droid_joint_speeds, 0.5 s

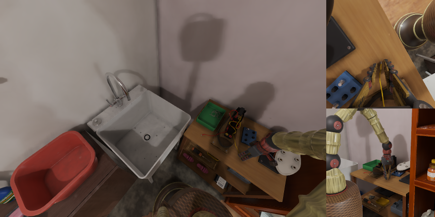R joints 7 13 31 104 0 32 -66, 522 -57 34, 0 0 -100, -86 51 0, 22. Torso joints 162. Base. Head 39 54. Camera 34 236 844, 46 37 -81, 62 -78 0

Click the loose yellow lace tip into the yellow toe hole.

[-0.10, 0.03, -0.03, -0.05, 0.00, 0.06, 0.10, 0.83, 0.000, 0.000, 0.000, 0.000, 0.00, 0.00]
